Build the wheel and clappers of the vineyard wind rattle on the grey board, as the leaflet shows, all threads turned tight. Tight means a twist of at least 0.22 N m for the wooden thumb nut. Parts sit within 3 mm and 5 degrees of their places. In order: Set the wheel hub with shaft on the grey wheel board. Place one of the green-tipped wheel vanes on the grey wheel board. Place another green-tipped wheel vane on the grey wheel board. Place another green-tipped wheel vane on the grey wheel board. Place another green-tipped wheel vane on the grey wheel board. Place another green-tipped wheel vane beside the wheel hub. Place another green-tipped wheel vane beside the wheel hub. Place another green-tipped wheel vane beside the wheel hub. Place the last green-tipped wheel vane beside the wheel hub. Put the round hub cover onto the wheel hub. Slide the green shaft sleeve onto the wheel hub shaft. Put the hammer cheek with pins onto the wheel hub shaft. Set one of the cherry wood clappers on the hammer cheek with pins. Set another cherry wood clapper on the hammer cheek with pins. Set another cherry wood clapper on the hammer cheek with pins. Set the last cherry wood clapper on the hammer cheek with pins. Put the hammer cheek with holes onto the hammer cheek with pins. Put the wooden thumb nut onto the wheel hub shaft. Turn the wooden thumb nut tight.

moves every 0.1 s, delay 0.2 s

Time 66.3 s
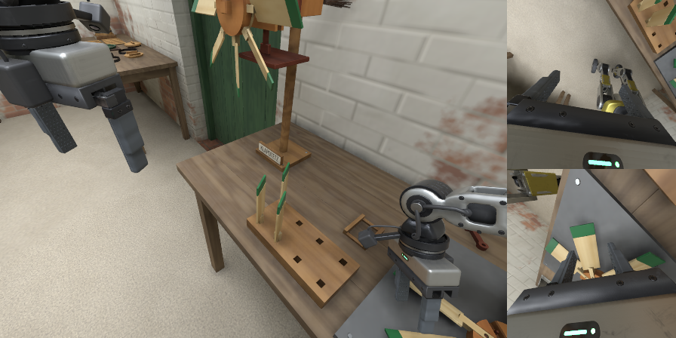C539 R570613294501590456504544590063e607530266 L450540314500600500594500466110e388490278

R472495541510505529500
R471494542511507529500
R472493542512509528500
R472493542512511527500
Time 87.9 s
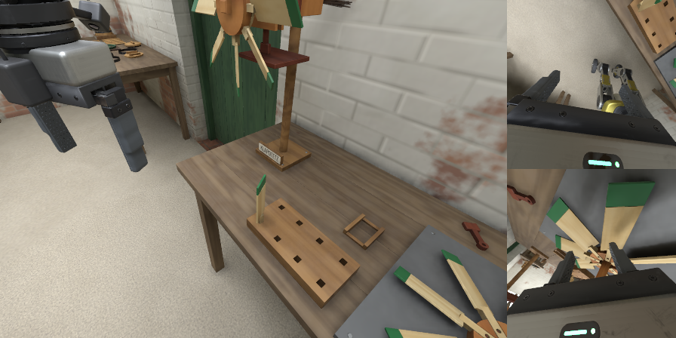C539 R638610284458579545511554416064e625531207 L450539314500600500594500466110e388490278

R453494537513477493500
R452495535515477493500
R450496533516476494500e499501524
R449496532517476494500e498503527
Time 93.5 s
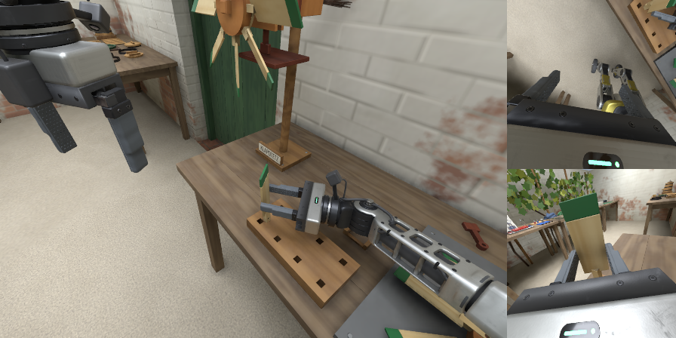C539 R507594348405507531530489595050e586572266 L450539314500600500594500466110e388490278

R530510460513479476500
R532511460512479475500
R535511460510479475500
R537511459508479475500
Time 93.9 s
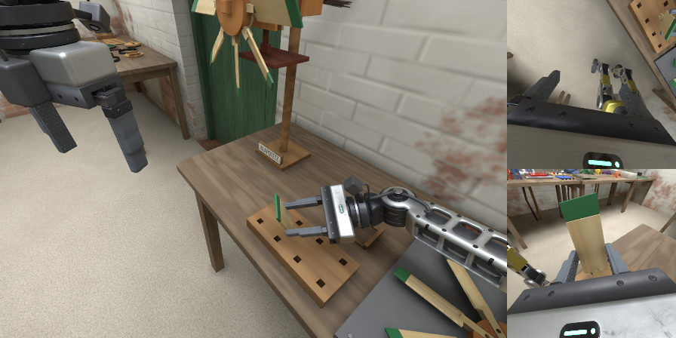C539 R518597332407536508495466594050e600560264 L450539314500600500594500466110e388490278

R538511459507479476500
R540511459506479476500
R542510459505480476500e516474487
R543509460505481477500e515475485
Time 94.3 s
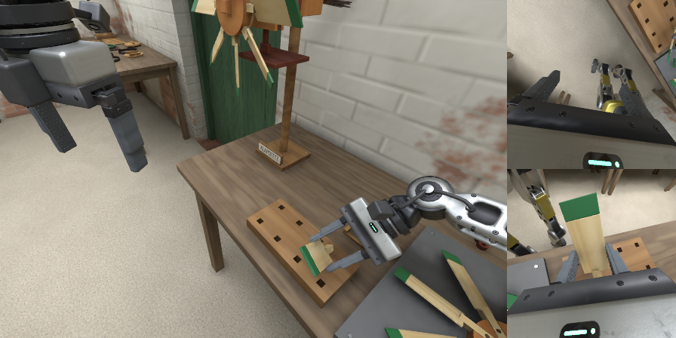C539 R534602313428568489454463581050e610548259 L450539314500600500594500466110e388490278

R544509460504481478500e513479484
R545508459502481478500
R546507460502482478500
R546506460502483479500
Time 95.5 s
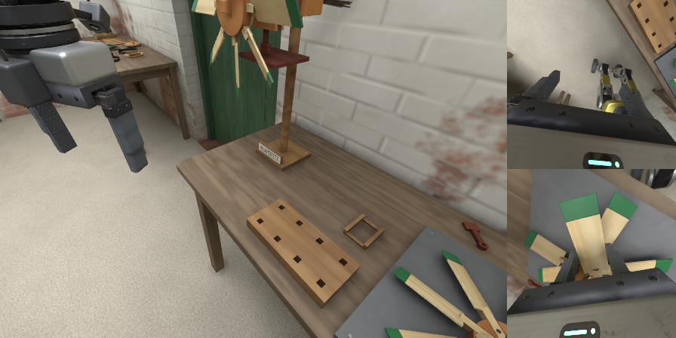C539 R594610260528594482407532518050e626531223 L450539314500600500594500466110e388490278

R518508489501496494500
R509508496500498497500
R505506499500499498500
R502504500
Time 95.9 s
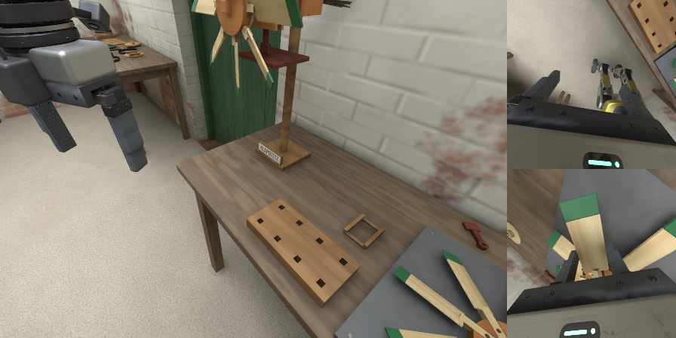C539 R606613250545589488412546510050e626532209 L450539314500600500594500466110e388490278

hold
hold
hold
hold
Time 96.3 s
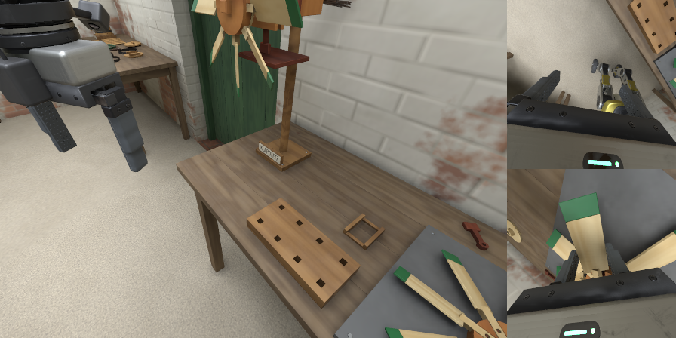C539 R608615250546588489412547509050e626533210 L450539314500600500594500466110e388490278

hold
R500504500500501500500
R500508500500501501500
R500509500
R500509500
R499508500
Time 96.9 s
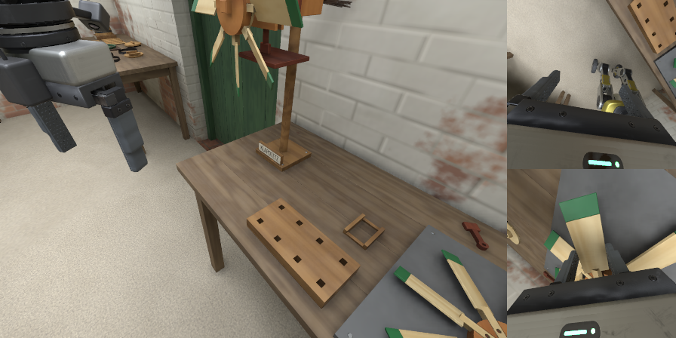C539 R608618250545588488412547510050e626533211 L450539314500600500594500466110e388490278

R499507500
hold
hold
R500500500
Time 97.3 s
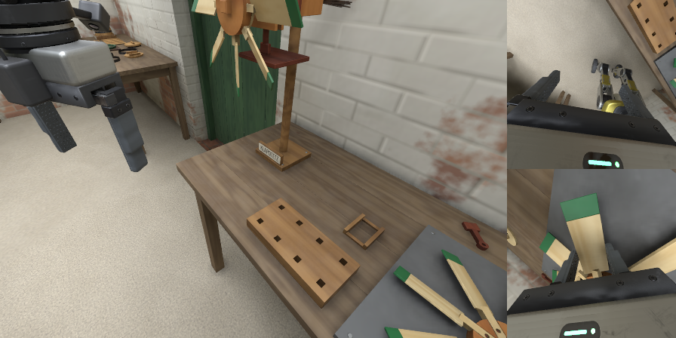C539 R608621250546588488412547510050e626534213 L450539314500600500594500466110e388490278

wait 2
R499499500500500500510
R499498500500500500508
hold
R500498500
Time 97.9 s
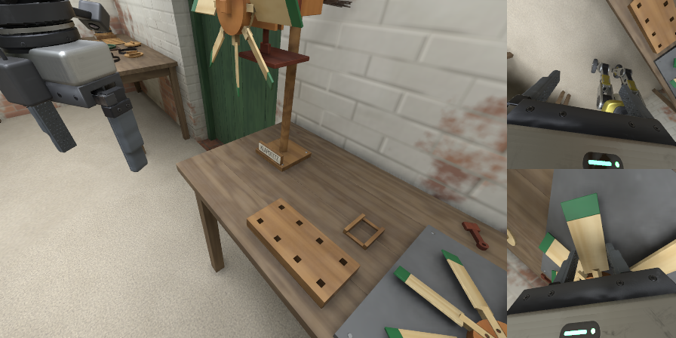C539 R608621250545588488412547510060e626534213 L450539314500600500594500466110e388490278

R496491501
R492482502
R490477504
R490476507500500501500
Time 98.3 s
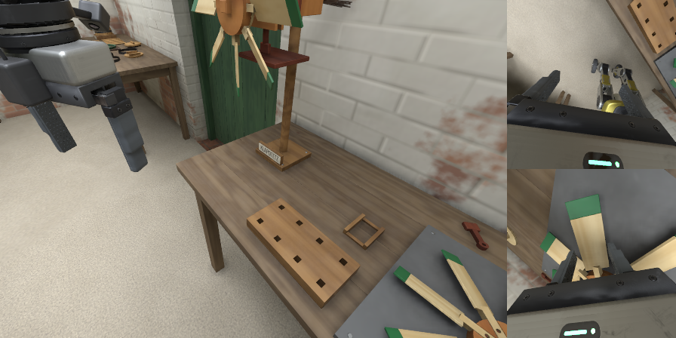C539 R607619250545588488412546510058e626534212 L450539314500600500594500466110e388490278

R488473514500499502500
R484470523501499504500
R480470534501498506500
R477471543501497507500
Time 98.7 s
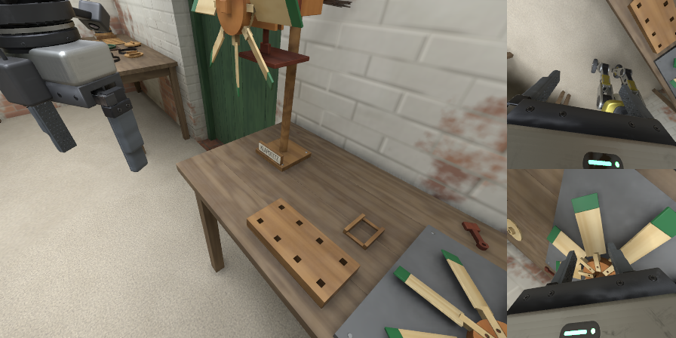C539 R602608254544589489411545509058e626531214 L450539314500600500594500466110e388490278

R475473548501497507500
R475475549501497507500
R475478550502498507500
R476480548502498506500
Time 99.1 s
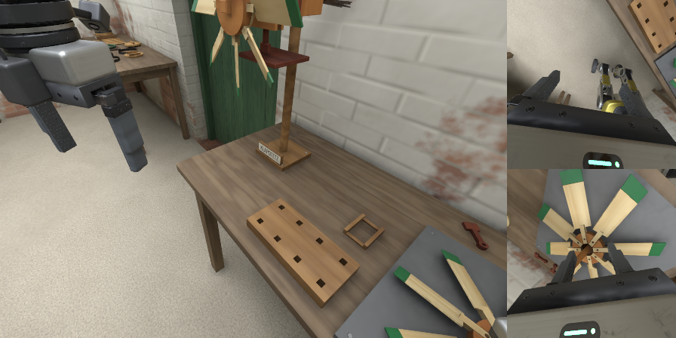C539 R592595271535593492407536507058e625527229 L450539314500600500594500466110e388490278

R480484542502498505500
R483488535501498504500
R488492526501498503500
R492494517501499502500
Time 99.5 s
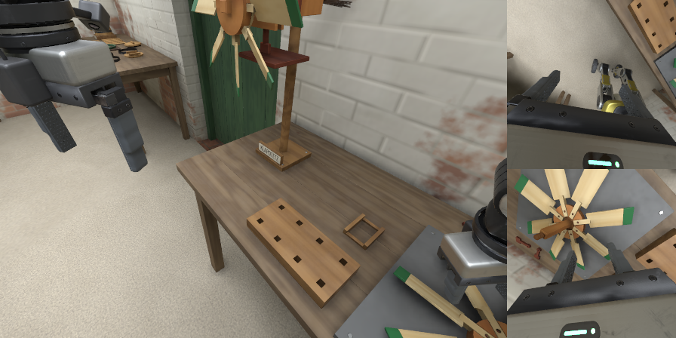C539 R583586290528596495404528504058e620523247 L450539314500600500594500466110e388490278

R496497508
R499499503
hold
hold
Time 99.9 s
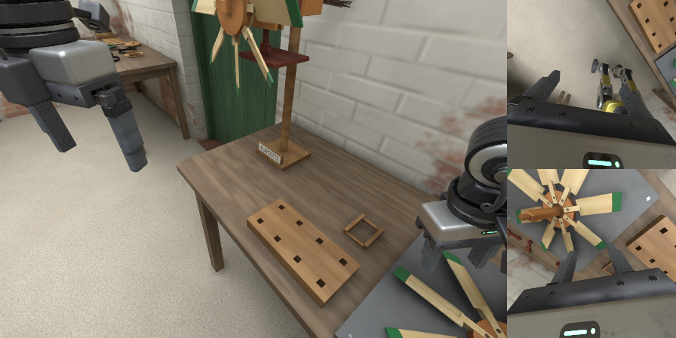C539 R578583301524597496403524503058e616521253 L450539314500600500594500466110e388490278

B500500501
B500500505
B500500513
B500500522
L499500500 B500500532
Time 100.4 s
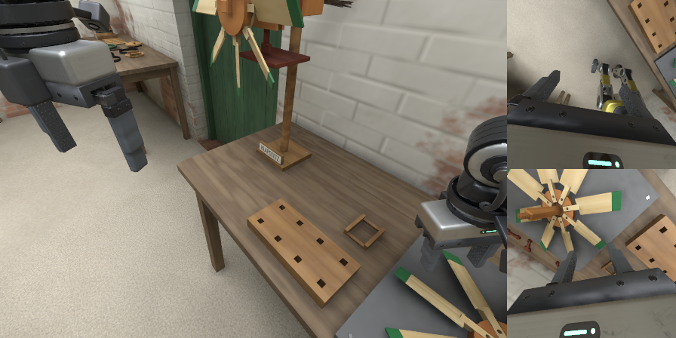C539 R578583301524597496403524503058e616522253 L450539314500600500594500466110e388490278

B500500540
B500500548
R499500501 B500500555
B500500561
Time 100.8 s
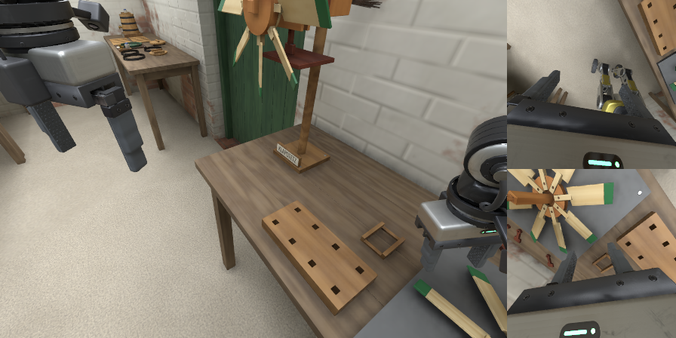C539 R578583301524597496403524503058e616522255 L450539314500600500594500466110e387490276

L499500499 B500500567
B500500572
B500500575
B500500577
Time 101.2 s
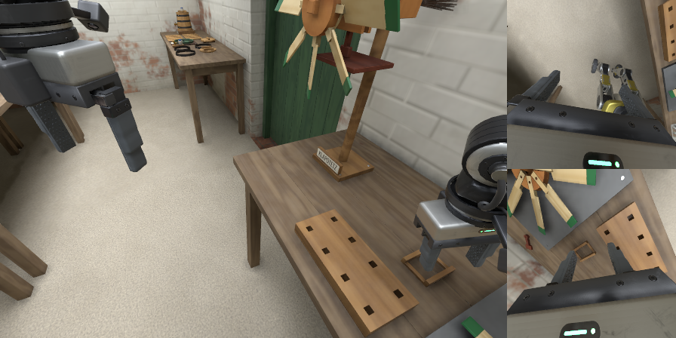C539 R578583301524597496403524503058e615522257 L450539314500600500594500466110e386490275

B500500579
B500500579
B500500578
B500500576
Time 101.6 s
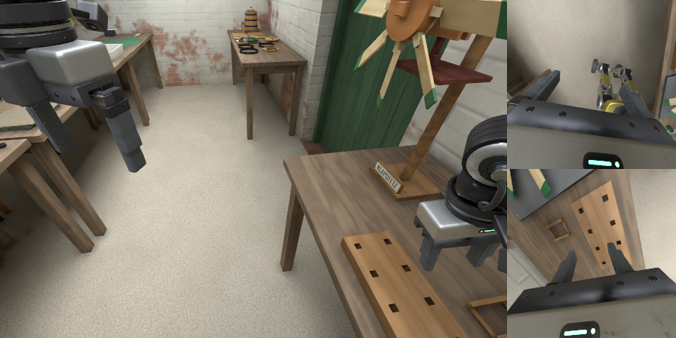C539 R578583301524597496403524503058e616522253 L449539314500600500594500466110e387490278

B500500573
B500500569
B500500564
B500500558
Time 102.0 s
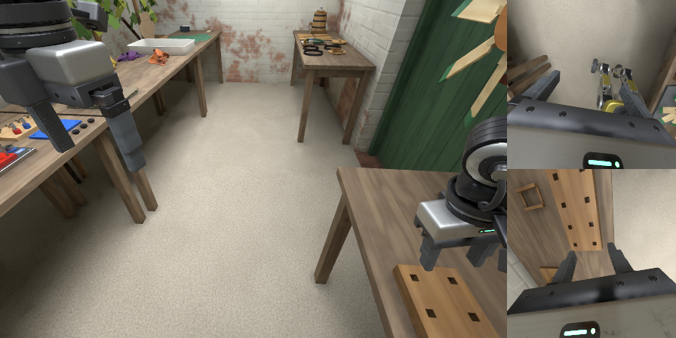C539 R578583301524597496403524503058e616522253 L449539314500600500594500466110e387490278

B500500551
B500500543
L501500501 B500500535
R501500499 B500500526
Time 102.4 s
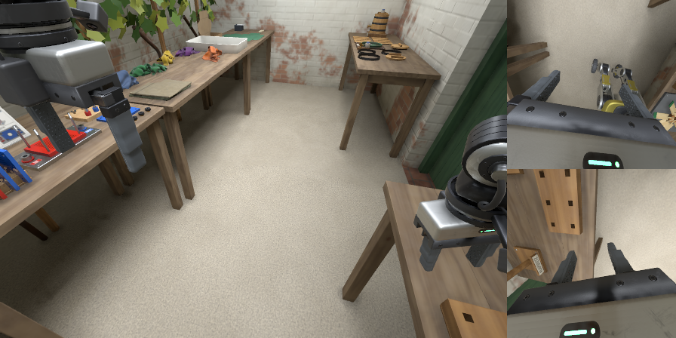C539 R578583301524597496403524503058e616522253 L450539314500600500594500466110e387490278

B500500517
B500500508
B498500502
B492500500
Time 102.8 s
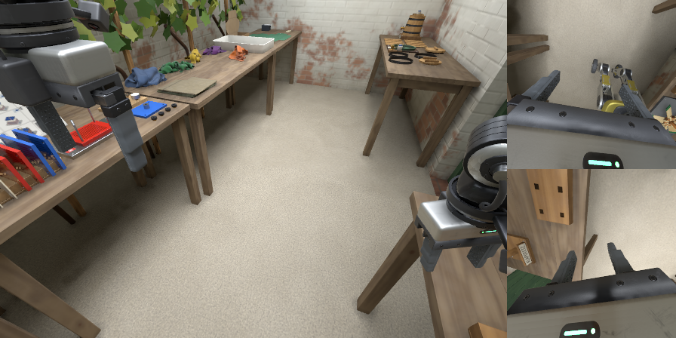C539 R578583301524597496403524503058e616522253 L450539314500600500594500466110e388490278

B484500500
B477500500
B470500500
B463500500
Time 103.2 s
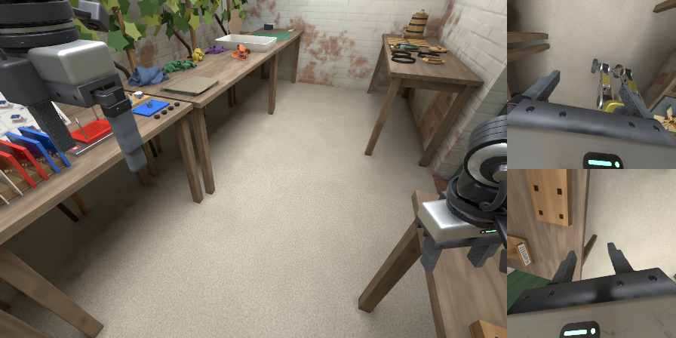C539 R578583301524597496403524503058e616521253 L450539314500600500594500466110e387490278

R500500499 L500500499 B457500500
B452500500
B447500500
B443500500
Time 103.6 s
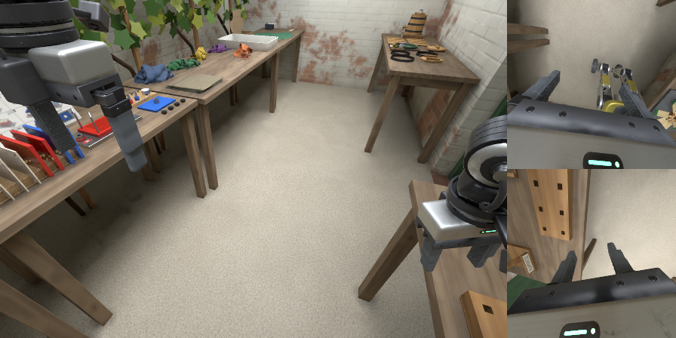C539 R578583301524597496403524503058e615521250 L450539314500600500594500466110e387490275

B439500500
B435500500
B432500500
B431500501
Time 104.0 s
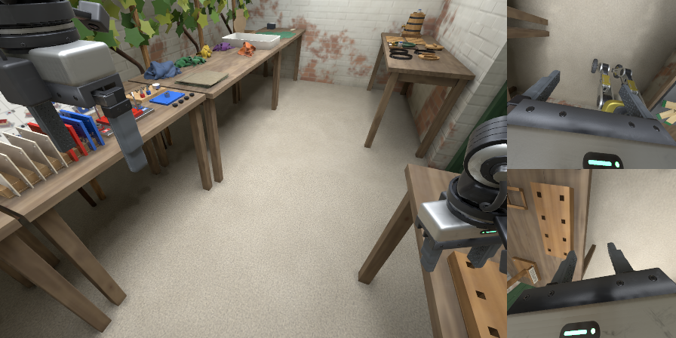C539 R578583301524597496403524503058e616522253 L450539314500600500594500466110e388490278

B431500501
B431500500
B431500500
B432500500
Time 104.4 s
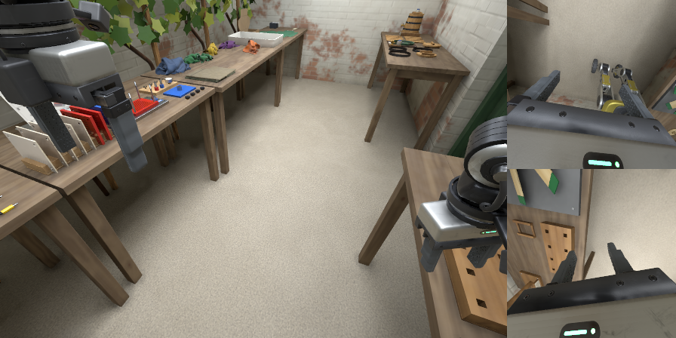C539 R578583301524597496403524503058e616522253 L450539314500600500594500466110e388490278

B434500500
B437500500
B441500500
B445500500
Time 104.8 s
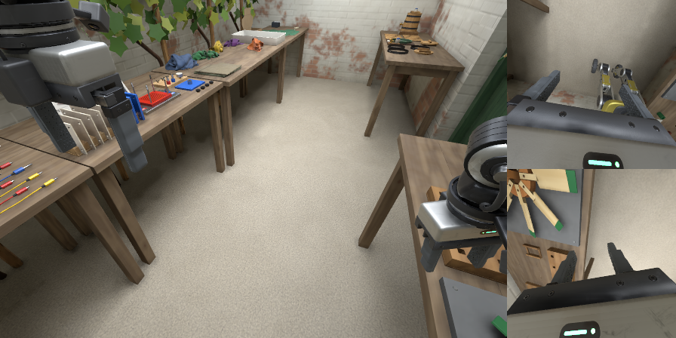C539 R578583301524597496403524503058e616522253 L450539314500600500594500466110e388490278

B450500500
B455500500
B461500500
B468500500
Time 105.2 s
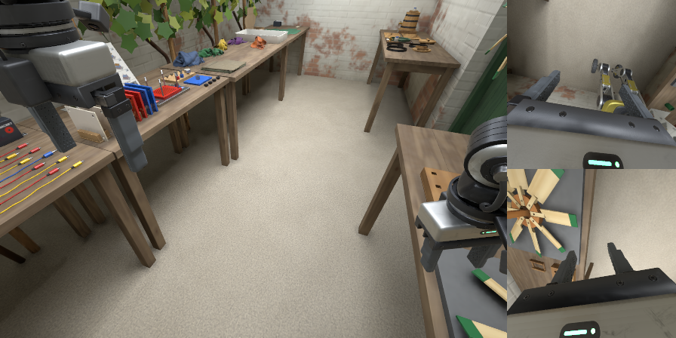C539 R578583301524597496403524503058e616522251 L450539314500600500594500466110e387490276

B475500500
B481500500
B488500500
hold
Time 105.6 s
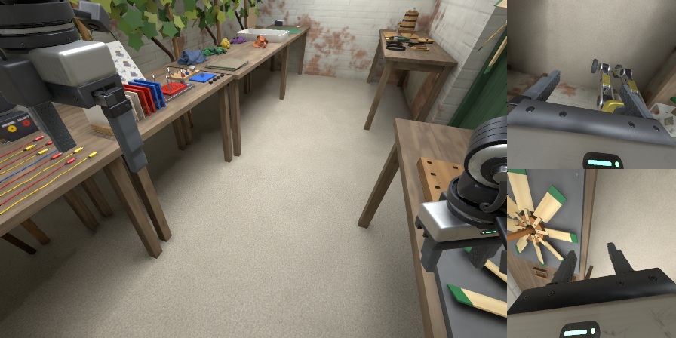C539 R578583301524597496403524503058e616522252 L450539314500600500594500466110e387490277

B500500493
B501500480
L501500500 B500500466
R501500499 B499500454
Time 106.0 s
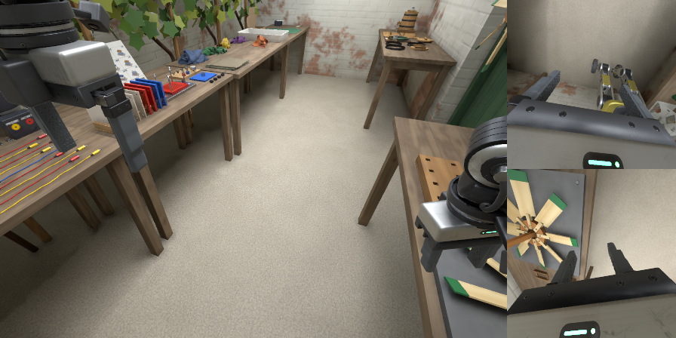C539 R578583301524597496403524503058e616522253 L450539314500600500594500466110e388490278

R501500499 L501500500 B499500444
B500500436
B500500431
B500500428
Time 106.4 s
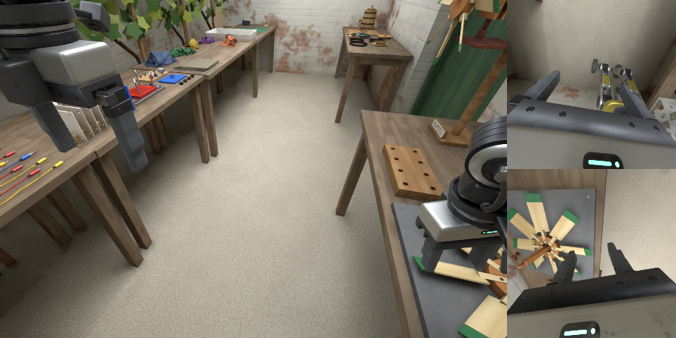C539 R578583300524597496403524503058e617522253 L450539314500600500594500466110e388490278

B500500428
B500500431
R500500500 B500500437
L500500500 B500500446
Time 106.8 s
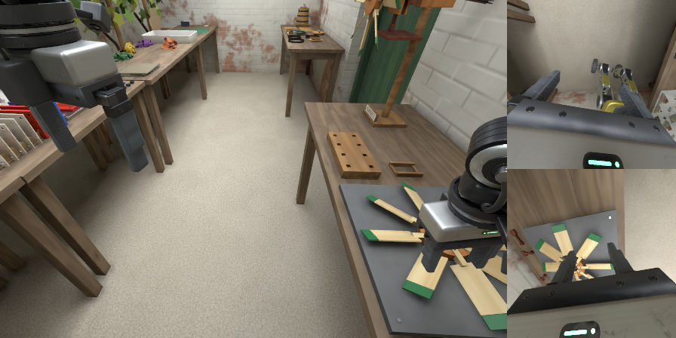C539 R578583300524597496403524503058e617522253 L450539314500600500594500466110e388489278

B500500456
B500500468
L499500500 B500500482
R499500501
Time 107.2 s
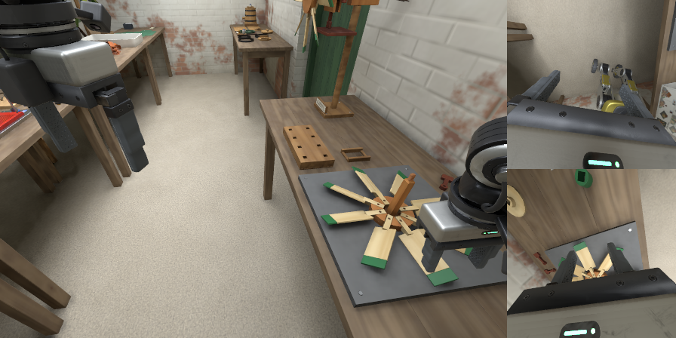C539 R578583300524597496403524503058e616522253 L450539314500600500594500466110e388489278

hold
hold
hold
R504497497502506500500
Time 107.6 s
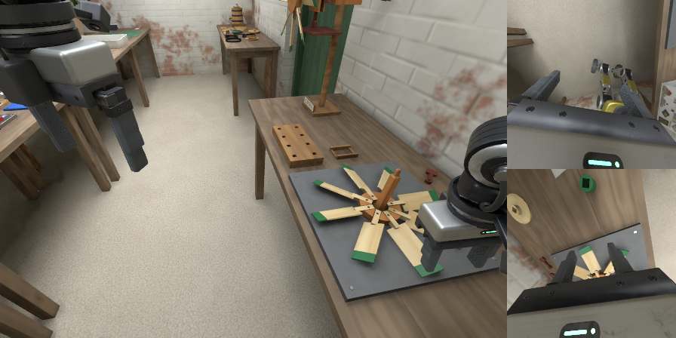C539 R578583301524597496403524503058e616522253 L450539314500600500594500466110e388490278

R509495495504513499500
R515498493505521499500
R519502493507529499497
R523506492510536498500
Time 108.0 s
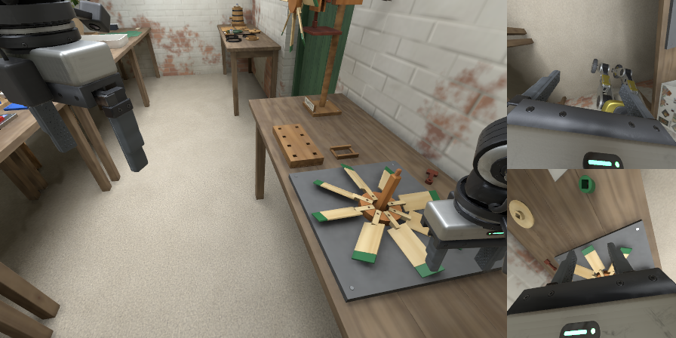C539 R579582300524597497403524510058e618521251 L450539314500600500594500466110e388490278

R526508491511542497500
R527510490512545497500
R527511491513546496500
R527511491513546496500e506503480
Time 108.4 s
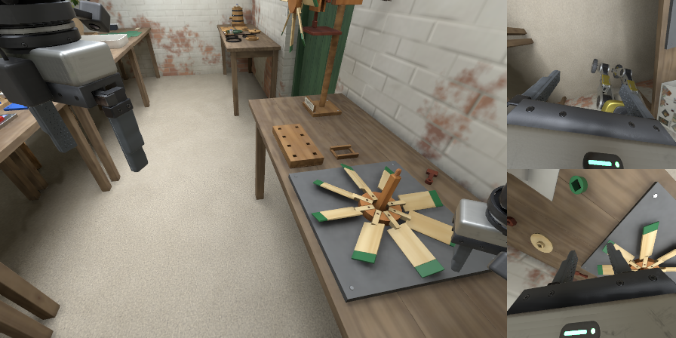C539 R590584296525597497426521563055e621524242 L450539314500600500594500466110e388490278

R527511491513546496500
R526511491514546495500
R525511491514546495500
R525511491514546495500
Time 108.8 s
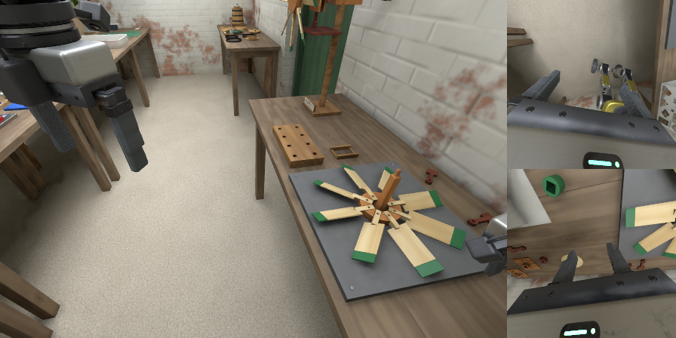C539 R600588292528596497478509597055e624526233 L450539314500600500594500466110e388490278

R525511491514546494500
R525512491515546494500
R524512490516545493500
R523511490516545492500
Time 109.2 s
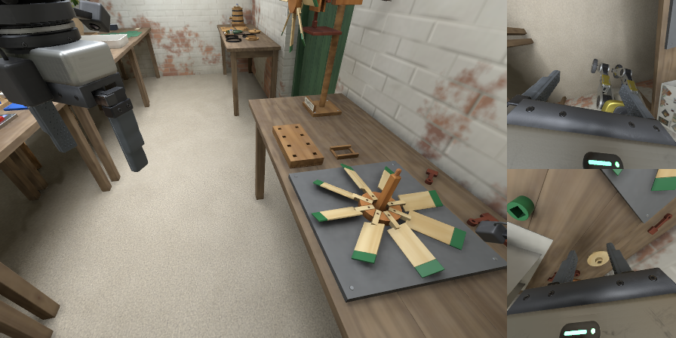C539 R613594288534594495554485583055e625529227 L450539314500600500594500466110e388490278

R524511491517545492500e501502491
R524511491518544491500e500501494
R523511490518543490500
R523511490518543490500
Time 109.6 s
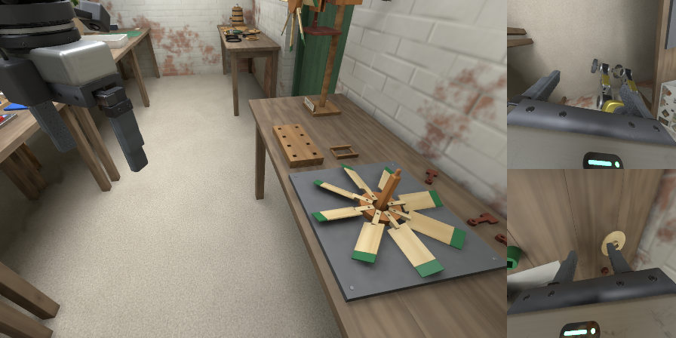C539 R624599283540591492590462524055e626532222 L450539314500600500594500466110e388490278

R523511490519543490500
R523511489520543489500
R523511489520542487500
R523512490521541486500
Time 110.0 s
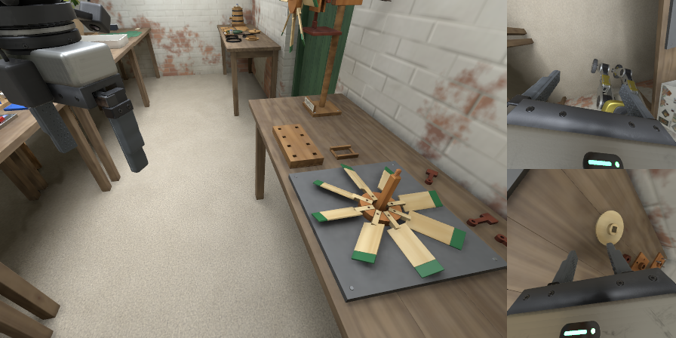C539 R634604279547587488575453454055e626534219 L450540314500600500594500466110e388490278

R523512490522540486500
R522512489522538486500
R521512489521536486500
R519511491518530487500e499505505
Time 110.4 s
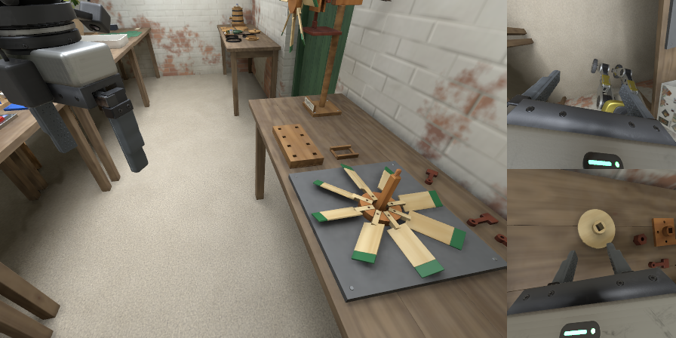C539 R644610274555581482520466408055e626537218 L450539314500600500594500466110e388490278

R516510493514523489500e500502504
R512509494510515492500
R508508496506509496500
R504504498503504498500
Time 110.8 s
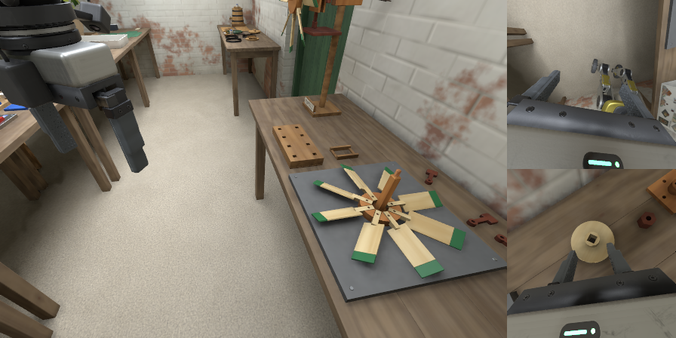C539 R653614270561575476472493404055e625539219 L450539314500600500594500466110e388490278

hold
R500500500
hold
hold
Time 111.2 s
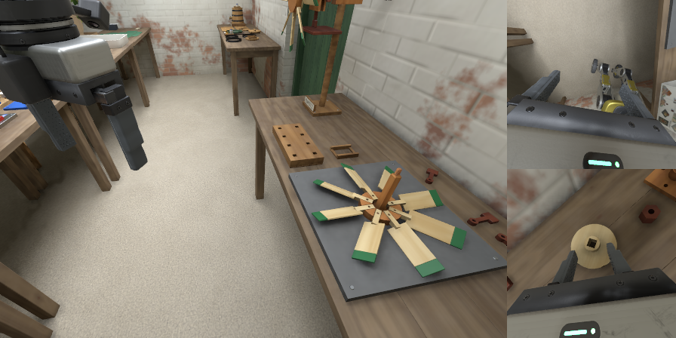C539 R655616269563574476464500407055e625539219 L450539314500600500594500466110e388489278

R505507498
R510515496
R513518495500500501500
R513516495
R510513496
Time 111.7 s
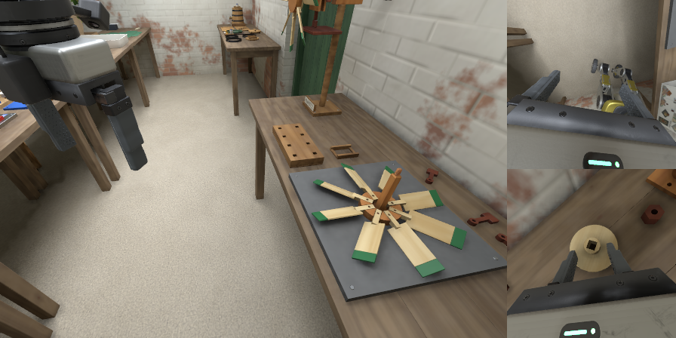C539 R658619268562574476464500407055e625540220 L450539314500600500594500466110e388489278

R508510497
R505505498
hold
hold
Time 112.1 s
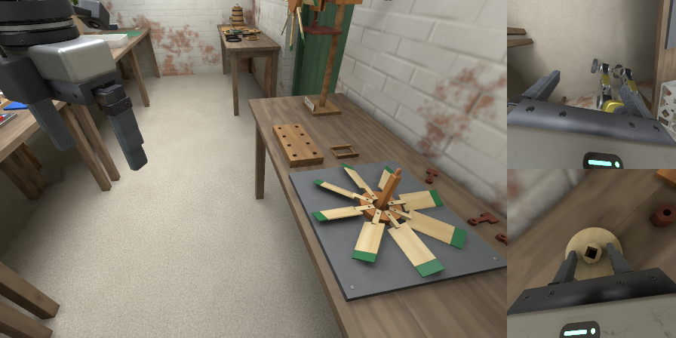C539 R662625266562575476464500407055e625542220 L450539314500600500594500466110e388489278

R500500500500500500460
R500500500500500500460
R500500500500500500460
hold
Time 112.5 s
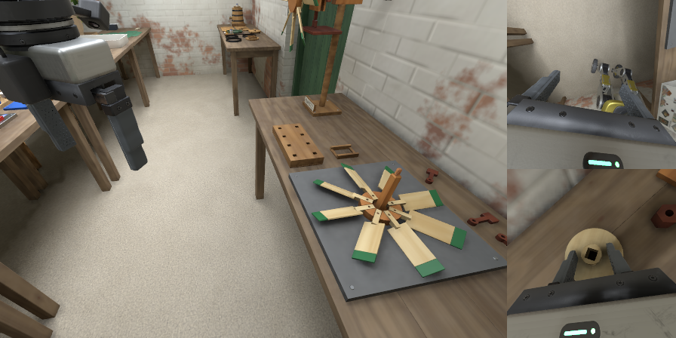C539 R663626265562575476464500407040e625542220 L450539314500600500594500466110e388489278

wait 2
R500491500
R499481501
R496477506500498500500
R492478513500495501500
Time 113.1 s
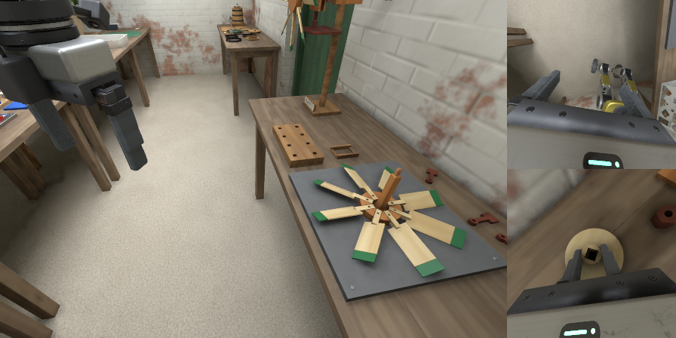C539 R663625265562575476464500407035e625542220 L450539314500600500594500466110e388489278

R486478524501492502500
R481477533501489503500
R476477541501486503500
R474477546501484502500
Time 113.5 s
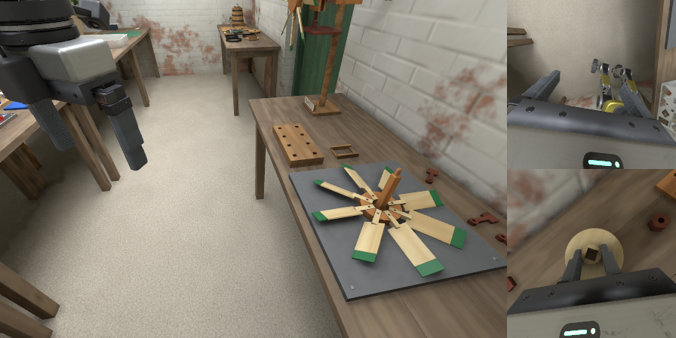C539 R659614272562576481471500404035e625539218 L450539314500600500594500466110e388489278

R472478548501484502500e498495523
R471479549501484501500
R470480549501484501500
R470480548501484501500
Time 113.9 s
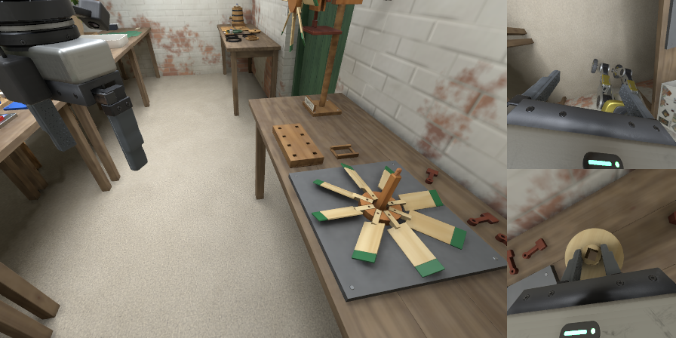C539 R649605288562578494490500400035e625537226 L450539314500600500594500466110e388489278

R469479547501484500500
R468480547501485499500
R468480547501486499500e488492534
R467480547501486499500e486491534
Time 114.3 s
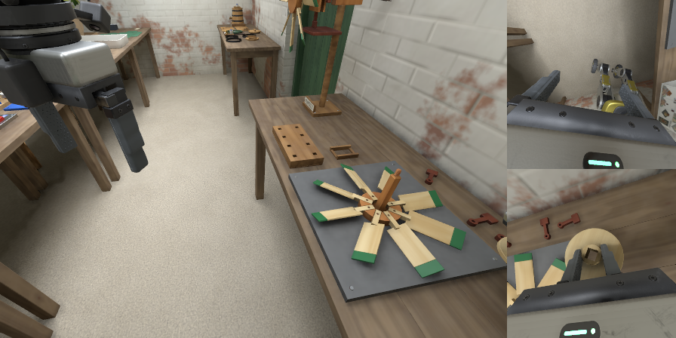C539 R634596313560579512518502402035e622537239 L450539314500600500594500466110e388490278

R466481546501486499500
R466482545501487499500
R465482545501487498500
R464483545501488498500
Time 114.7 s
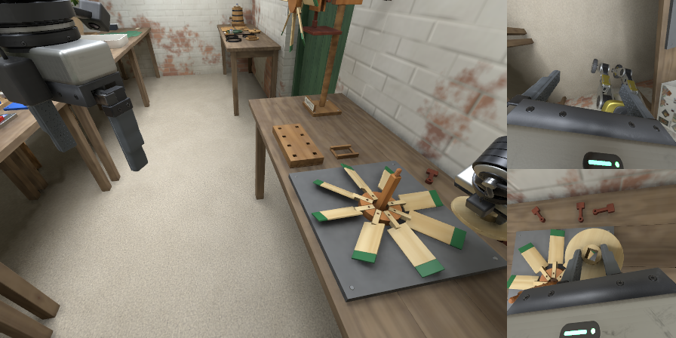C539 R619587334557578526539502408035e616534254 L450539314500600500594500466110e388490278

R465485543501489498500
R467488539501490497500
R471492532501491498500
R477497525500493498500
